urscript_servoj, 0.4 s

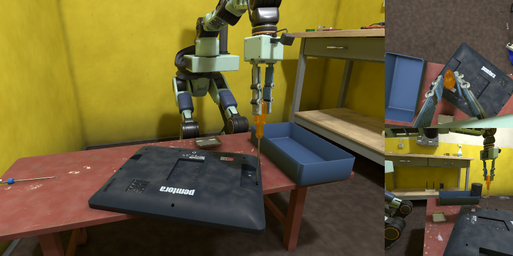R joints 1 77 -29 21 29 75 145, 778 -76 264, 15 -2 -99, 41 -91 8, 32. Torso joints 122. Camera 1342 -416 443, -91 22 -36, 24 97 -1
servoj([0.0110, 1.3505, -0.5127, 0.3688, 0.5116, 1.3166, 2.5238])
rq_move(197)
set_torso([0.122])

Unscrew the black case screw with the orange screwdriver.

servoj([0.0091, 1.3503, -0.5118, 0.3774, 0.5117, 1.3085, 2.5215])
rq_move(255)
